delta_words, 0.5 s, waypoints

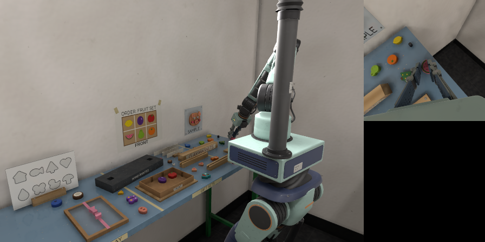R 309 488 1503, -21 82 53, 93 0 36, 22. Base. Camera 1333, 0 25 97, 100 1 0

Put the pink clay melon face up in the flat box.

R left 106 up 46 near 96 ccw 27 close 2 B500500500
